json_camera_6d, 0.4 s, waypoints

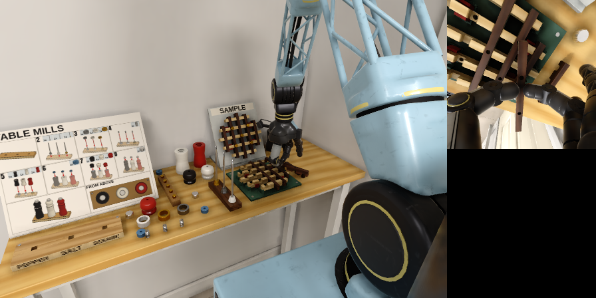R 216 50 973, 7 85 52, 61 -45 66, 4, tips 0 -15 158, 30 97 175, 0 12 160, -30 97 175. Base. Camera 547, -1 -90 -44
{"arm": {"position": [0.216, 0.050, 0.973], "rotation": [-0.793, -0.269, 0.546, 0.605, -0.447, 0.659], "gripper": 0.004, "thumb": [0.000, -0.015, 0.158], "index": [0.030, 0.097, 0.175], "middle": [0.000, 0.012, 0.160], "ring": [-0.030, 0.097, 0.175]}, "base": [0.000, 0.000, 0.000]}

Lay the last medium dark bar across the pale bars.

{"arm": {"position": [0.134, 0.056, 0.965], "rotation": [-0.495, -0.385, 0.779, 0.864, -0.309, 0.397], "gripper": 0.000, "thumb": [0.000, -0.007, 0.153], "index": [0.030, 0.096, 0.176], "middle": [0.000, -0.004, 0.151], "ring": [-0.030, 0.094, 0.176]}, "base": [0.000, 0.000, 0.000]}
